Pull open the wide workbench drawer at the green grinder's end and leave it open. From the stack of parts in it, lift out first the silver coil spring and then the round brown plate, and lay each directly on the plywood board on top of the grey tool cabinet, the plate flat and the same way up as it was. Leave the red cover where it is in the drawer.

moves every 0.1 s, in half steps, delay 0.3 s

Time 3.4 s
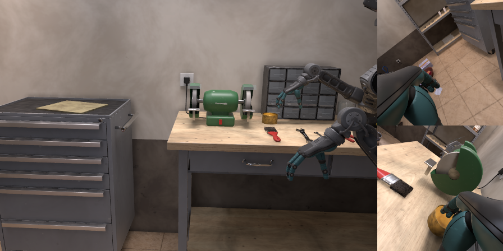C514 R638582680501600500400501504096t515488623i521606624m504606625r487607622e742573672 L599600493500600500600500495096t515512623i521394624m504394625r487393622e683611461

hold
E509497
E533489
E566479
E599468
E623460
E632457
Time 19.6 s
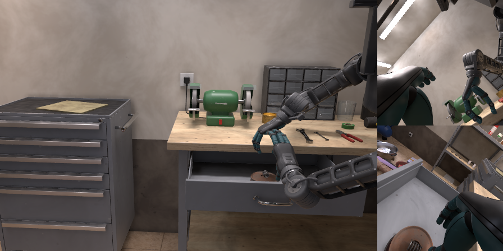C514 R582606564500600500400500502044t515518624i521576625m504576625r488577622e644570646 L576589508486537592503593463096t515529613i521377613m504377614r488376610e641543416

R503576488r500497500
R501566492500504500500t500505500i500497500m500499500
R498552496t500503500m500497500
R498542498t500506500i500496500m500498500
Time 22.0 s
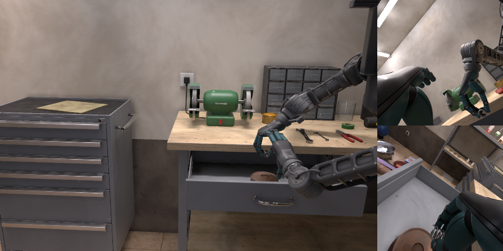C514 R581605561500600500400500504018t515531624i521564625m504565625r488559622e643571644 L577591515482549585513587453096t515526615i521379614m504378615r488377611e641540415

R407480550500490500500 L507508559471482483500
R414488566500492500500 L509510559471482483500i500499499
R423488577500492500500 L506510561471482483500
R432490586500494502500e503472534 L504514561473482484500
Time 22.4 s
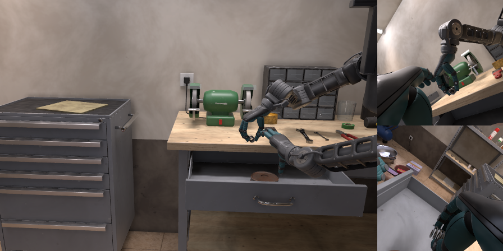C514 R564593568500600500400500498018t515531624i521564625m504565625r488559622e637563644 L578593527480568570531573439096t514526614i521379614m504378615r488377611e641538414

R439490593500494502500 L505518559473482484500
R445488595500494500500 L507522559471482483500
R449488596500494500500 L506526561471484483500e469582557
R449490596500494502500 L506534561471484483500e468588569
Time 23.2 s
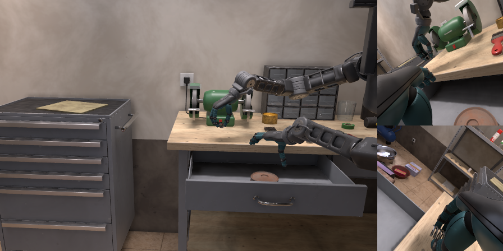C514 R537589606500600500401500488018t515531624i521564625m504565625r488559622e638553656 L582603551487594532561533428096t514528614i521378614m504377615r488377611e631561429

L505532533485490491500
R500500498 L503518514490494495500
hold
hold
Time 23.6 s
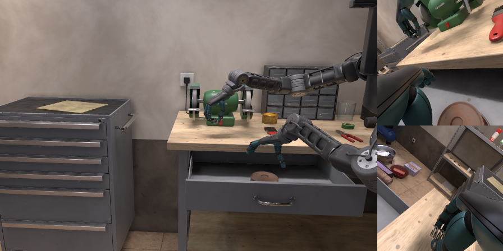C514 R532588615500600499401500486018t515531624i521564625m504565625r488559622e638551657 L583613562494599513571513431096t514528614i521378614m504377615r488377611e625576448

hold
L500522500t501499500m500501500r500501501
L500546502t501500500i500501501m500501501
R500500500 L502558502
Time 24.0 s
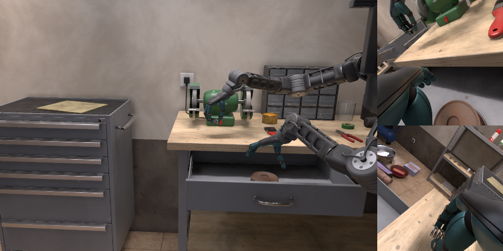C514 R532588615500600500401500486018t515531624i521564625m504565625r488559622e638551657 L583615563496599510572510432096t514528614i521378614m504377615r488377611e624578452

L502556502
L500550500502500502500
L500544500
L500538500e504502502
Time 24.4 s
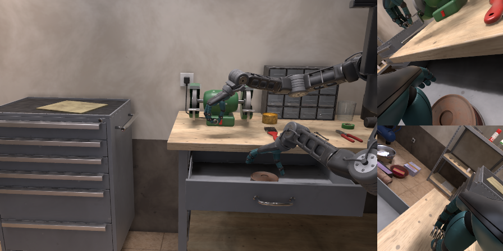C514 R532588615500600500401500487018t515531624i521564625m504565625r488559622e638551657 L583624563496599510572510432096t515527614i521379614m504378616r488378612e626580453

L500532500e500502502
L498518500e502502502
L500506500e502502500
hold
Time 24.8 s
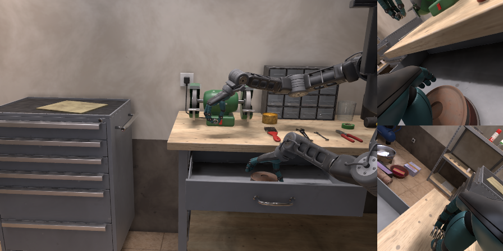C514 R532588615500600500401500486018t515531624i521564625m504565625r488559622e638550657 L583633563495599511572511432096t515528614i521379615m504378616r488378612e629582453

Lt500497503i500505504m500506504r500506504
Lt500495504
Lt500496503i500506504m500506504r500506504
Lt500497501i500507504m500506503r500506503
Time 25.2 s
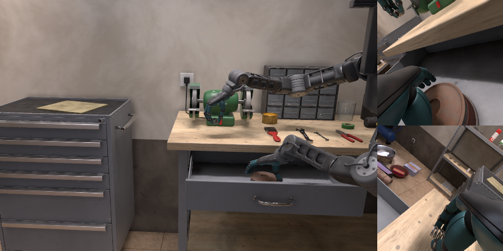C514 R532588615500600500401500486018t515531624i521564625m504565625r488559622e638551657 L583635563495599511572511432096t515528614i521379615m504379616r488378613e629582454

Lt500502498i500506504m500505503r500506503
Li500505503m500505503r500505503
Lt500503498i500507503m500505503r500504503
Li500503501m500505502r500504502
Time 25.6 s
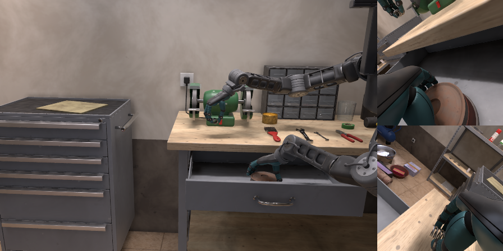C514 R532588615500600500401500486018t515531624i521564625m504565625r488559622e638551657 L583635563495599511572511432096t515523617i521388621m504387622r488387618e629582454

Lm500505501r500506501
Lm500501500r499506501
Lt500491504i500506502m500503501
Lt501482507i500512504m500506501r500501500
Lt501476508i500517504m500510501r500501500
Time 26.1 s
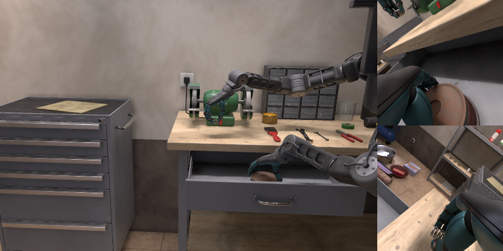C514 R532588615500600500401500487018t515531624i521564625m504565625r488559622e638551657 L583635563495599511572511432096t515526615i521391623m504393625r488394621e629582454

Li499517504m500511501r501506501
Lt499485503i499518504r500508502
L502504502500500500500
Lt498486503
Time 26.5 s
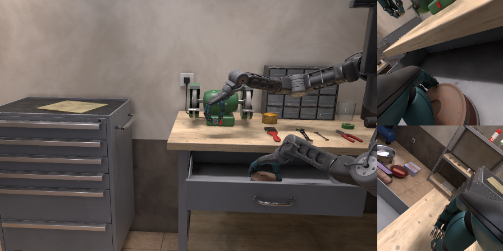C514 R532588615500600500401500486018t515531624i521564625m504565625r488559622e638551657 L583634563495599511572511432096t516516620i522393623m504393625r487396621e629582454

L502500500
L502486500
Rm501495498 L502466502t497487503m501511501r501506501
L498438502
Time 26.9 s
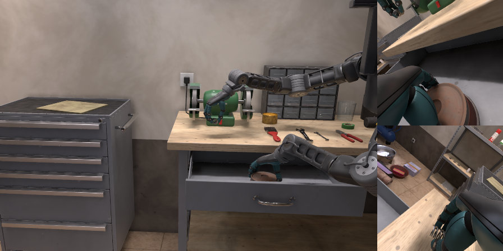C514 R532588615500600500401500486018t515531624i521564625m504565625r488559622e638551657 L583634563495599510572511432096t516516621i521394623m504393625r487398622e629582454

L494416501
L494406501t495487503
L492404497
L481410488
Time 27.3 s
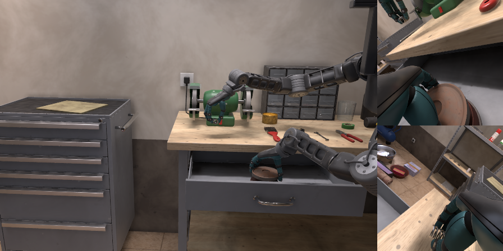C514 R533588615500600500401500486018t515531624i521564625m505565625r488559622e638551657 L583626563495599511572511432096t516517620i521395624m504394625r487398622e627580453

L466420481500502500500
L452448474
L449474469t497487502m501511501
L456490472
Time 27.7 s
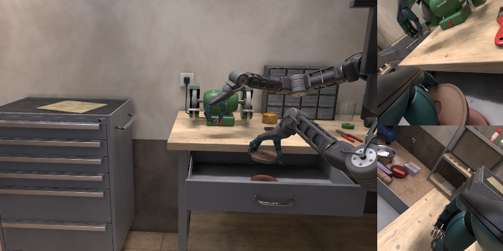C514 R532588615500600500401500486018t515531624i521564625m505565625r488559622e638551657 L580607561495599511572511432096t515517620i521395624m504394625r487398622e622576451

L470494481
L483496490t496489502r501506501
L494496497
hold
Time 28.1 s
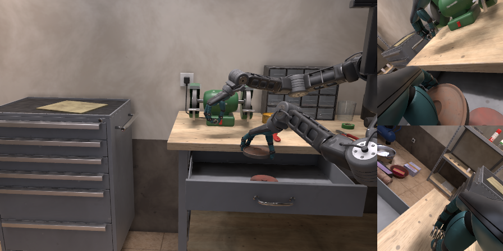C514 R532588615500600500401500486018t515531624i521564625m505565625r488559622e638551657 L571602556495599511572511431096t515516620i521395624m504394625r487398622e619570448

hold
R498496500 L500494500t497490502i498516503e496490498
R498486500e500482502 L500484500e496478498
R500470500e500468502 L498468500e498468498
R500456500e500460502 L498454500e498460500
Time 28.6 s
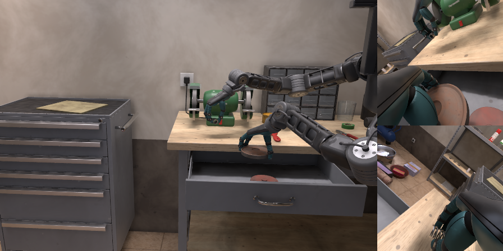C514 R532588615500600500401500487018t515531624i521564625m505564625r488559622e638551657 L570602555495599511572511431096t515517620i522395624m504394625r488398622e619570447

R500448500e498456500 L498442500e496456500
R498452500e498456500 L498446500e496456500
R498458500e500460500 L498454500e498458500
R500462500e500462500 L500460500e500460500
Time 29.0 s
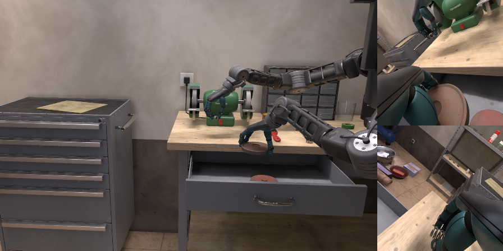C514 R532582615500600500401500487018t515531624i521564625m505564625r488559622e638545658 L570596555495599511572511431096t515517620i521396624m504395625r488398622e618564447

R500462500e500460500 L500460500e500460500
R500460500e500460500 L500458500e500458500
R500458500e500460500 L500456500t498489502r501507501e500458500
R500460500e500460500 L500456500e500458500
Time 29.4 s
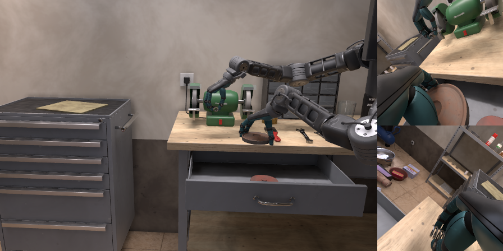C514 R532572615500600500401500486018t515531624i521564625m505564625r488559622e637536657 L570586555495599511572511431096t515517620i521396624m504395625r488398622e618555447

R500462500e500460500 L500458500e500458500
R500468500e502462500 L500464502e502460500
R498480500e502472500 L498478500e502472500
hold
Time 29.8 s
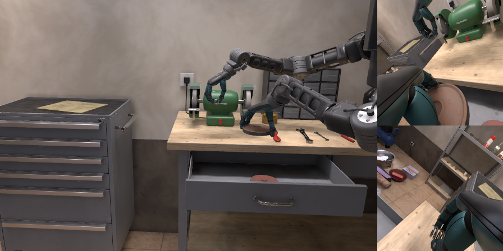C514 R532563615500600500401500487018t515531624i521564625m505564625r488559622e638527658 L570578555495599511572511431096t516517620i521396624m504395625r488399622e618546447

R500500500
L500496500
hold
hold
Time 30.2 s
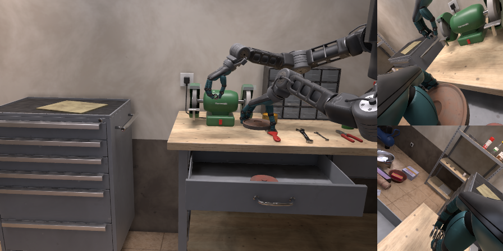C514 R532559615500600500401500487018t515531624i521564625m505564625r488559622e638521657 L570573555495599511572511431096t516517620i521396624m504395625r488399622e619540447

Rt503514496
B504501499
B509502497
B514502496
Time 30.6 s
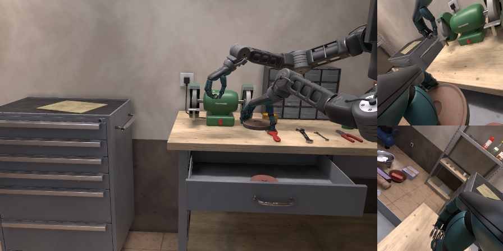C514 R532559615500600500401500487018t515531624i521564625m505564625r488559622e638521658 L570573555495599511572511431096t516517620i521396624m504395625r488399622e618540447

B518503494
B522505493
B527506491
B532506490
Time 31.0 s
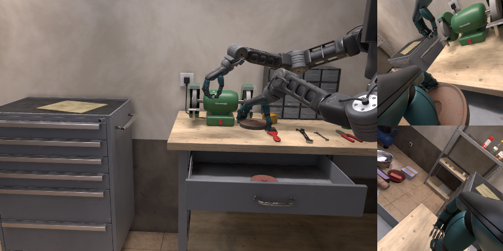C514 R529559617500600500401500487018t516531624i521564625m505564625r488559622e635521658 L565573556495599511571511430096t516517620i521396624m504395625r488399622e614540448

B536507489
Rt500514496 B539509488
B543510486
B547511485
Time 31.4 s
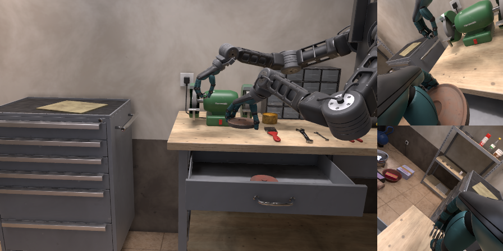C514 R518559622500600500400500490018t516531624i521564625m505564625r488559622e627521660 L553573560496599511569511428096t516517620i521396624m504395625r488399622e601540450

B551513484
B554514483
B557516482
B559518481
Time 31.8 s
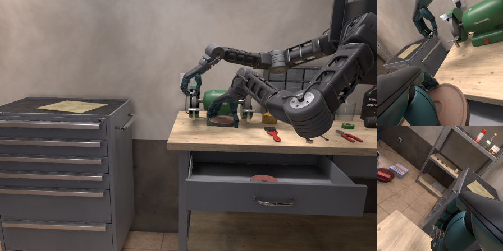C514 R502559629500600500400500494018t515530624i521563625m505564625r488559622e613521663 L535573566496599511566511426096t516517620i521396624m504395625r488399622e578540454

B562519480
B564520480
B566522479
B567524478
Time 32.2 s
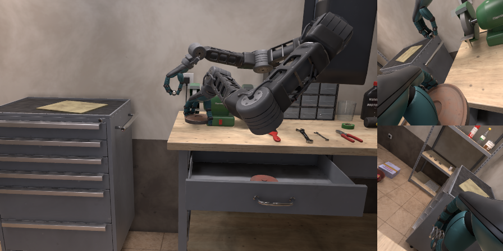C514 R481559639500600499400500500018t515530624i521563625m505564625r488559622e594521666 L510573574497599511562511422096t516517620i521396624m504395625r488399622e548540460

B568526478
B569527478
B570528477
Lt496488502i500515503 B570530477
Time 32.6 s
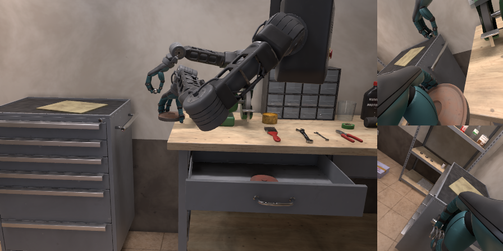C514 R457559649500600500400500506018t515530624i521563625m505564625r488559622e571521670 L482573583497599511557511418096t516517620i521396624m504395625r488399622e513540467

B569532477
B569533477
B568533477
B567534477
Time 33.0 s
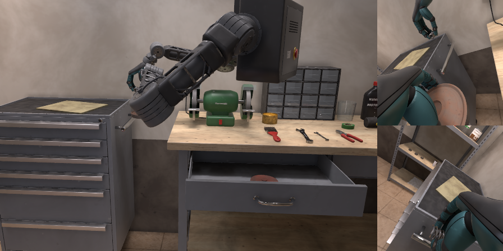C514 R431559661500600500401500513018t515530624i521563625m505564625r488559622e547521674 L452573593498599512551511415096t516517620i522396624m504395625r488399622e475540475

B565535478
B563536478
B561536478
B559536479
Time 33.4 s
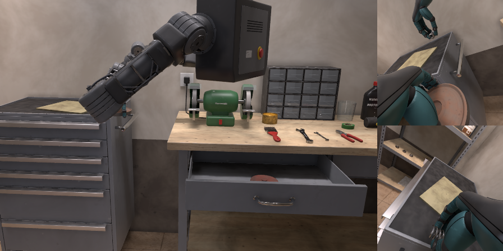C514 R407559672500600500402500520018t515530624i521563625m505564625r488559622e523521677 L422573602499599512545511411096t516517620i522396624m505395625r488399622e437540483

B557535480
B554535481
B550534481
B548533482
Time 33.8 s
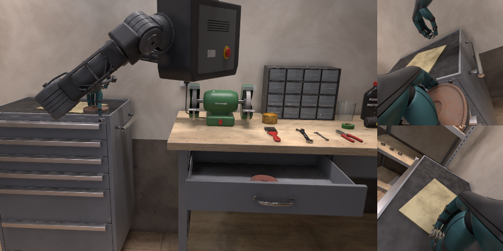C514 R384559681500600500403500526018t515530624i521563625m505564625r488559622e500521679 L395573611500599512539511409096t516517620i522396624m505395625r488399622e402540491

B545532483
B541531484
B538528485
B535526486
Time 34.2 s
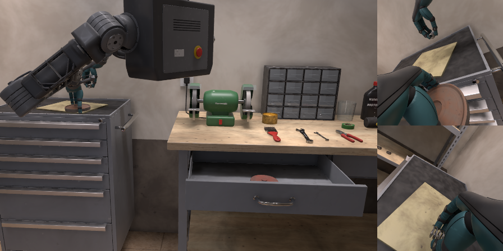C514 R365559688500600500405500531018t515530624i521563625m505564625r488559622e481521680 L372573618501599512534511407096t516517620i522396624m505395625r488399622e372540499

B531525488
B527523489
B524519491
B521516492
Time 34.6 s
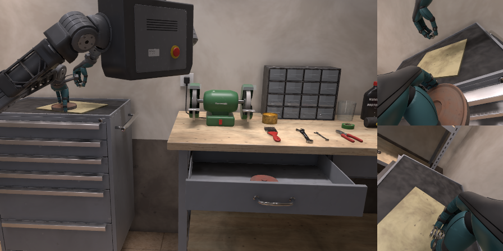C514 R351559695500600500406500535018t515530624i521563625m505564625r488559622e466521681 L355573624501599512530511405096t516517620i522396624m505395625r488399622e349540505

B517514493
B513512494
B509509496
B506505497
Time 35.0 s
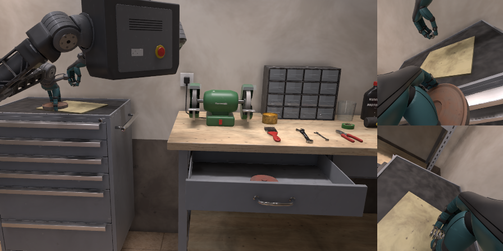C514 R342559698500600500407500538018t515530624i521563625m505564625r488559622e455521682 L344573627501599512527511404096t516517620i522396624m505395625r488399622e334540509

hold
hold
hold
hold
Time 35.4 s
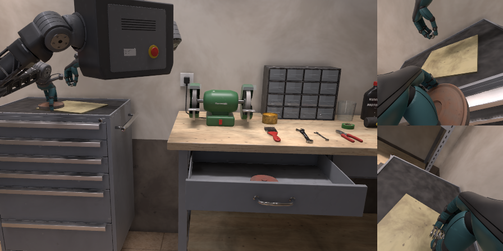C514 R339559699500600500408500539018t515530624i521563625m505564625r488559622e451521682 L340573628501599512526511404096t516517620i522396624m505395625r488399622e327540510

Rt502515495m499495498
hold
hold
R485512511500508500500 Lt497488502i498515503
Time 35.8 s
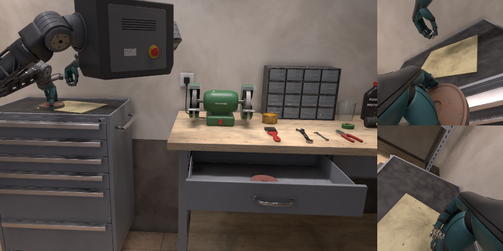C514 R339559699500600500408500539018t515531624i521563625m505564625r488559622e451521682 L340573628501599512526511404096t516517620i522396624m505395625r488399622e327540511

R472526525500516500500
R457540536500522500500
R450548544500526500500
R454552542500526500500
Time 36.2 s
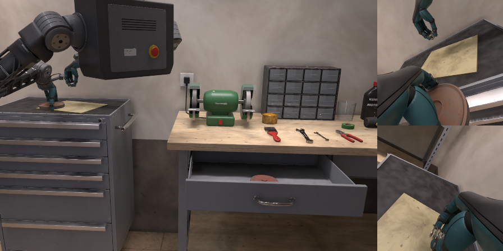C514 R337561701500600500410500543018t515531624i521564625m503564625r488559622e450521681 L341573628502599512526511404096t516517620i521396624m504395625r488399622e327540511

R461552534501520502500
R470554525503512501500
R480556518503506501500
R485550511
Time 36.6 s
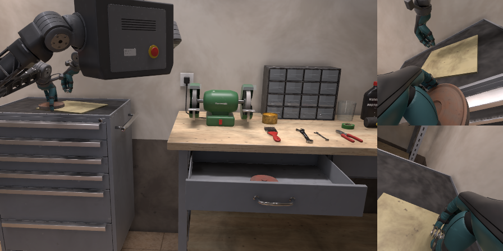C514 R328571709500600499418501558018t515531624i521564625m503564625r488559622e438522675 L340573628501599512526511404096t516517620i521396624m504395625r488399622e327540511

R491540509
R495520504
R498506501500502500500t501514496
R498500501
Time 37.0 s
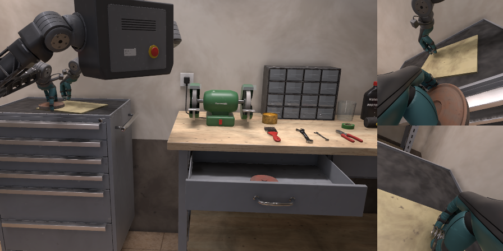C514 R324582713500600500421500561018t515531624i521564625m503564625r488559622e429522669 L340573628501599512526511404096t516517620i521396624m504395625r488399622e327540511

hold
hold
hold
hold
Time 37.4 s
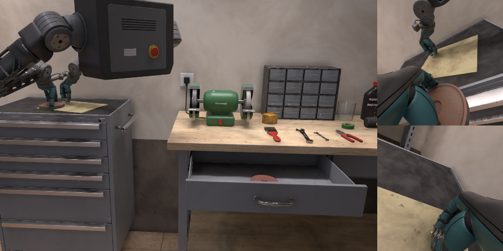C514 R324584713500600500421500561018t515530624i521563625m503564625r488559622e427522667 L340573628501599512526511404096t516517620i521396624m504395625r488399622e327540511

R500502500
R500506500
R500510500
R498512501
R498512501
R500510500
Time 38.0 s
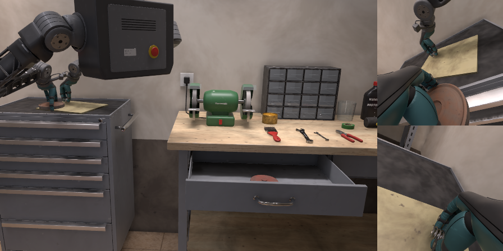C514 R324585713500600500421500561018t515530624i521563625m503564625r488559622e427522667 L340573628501599512526511404096t516517620i521396624m504395625r488399622e327540511

R500510500
R500512500t500514496m501496499
R500500500 Li499516504m501510502r500506501
hold
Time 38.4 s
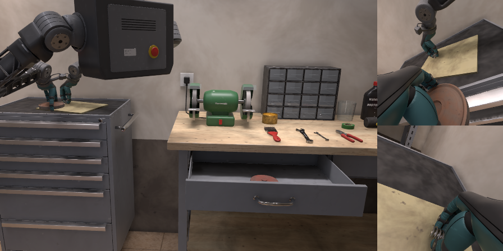C514 R324587713500600500421500561018t515530624i521563625m503564625r488559622e426523666 L340573628501599512526511404096t516517620i521396624m504395625r488399622e327540511

hold
hold
hold
hold
